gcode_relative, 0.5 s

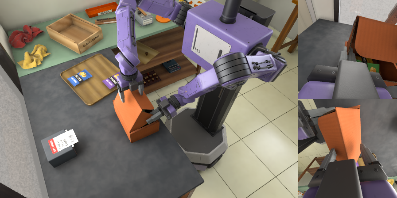R 513 -75 203, 0 1 -100, 98 -19 0, 78. L 503 34 126, 94 -15 -30, -16 -99 0, 6. Base. Camera 821 450 934, -38 -49 -78, -79 61 0

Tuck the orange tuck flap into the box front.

T1 G91 G1 X-2.3 Y0.7 Z-6.7 A-0.1 B0.1 C0.2 S54.7
T2 G91 G1 X0.0 Y0.0 Z0.0 A0.0 B0.0 C0.0 S0.0
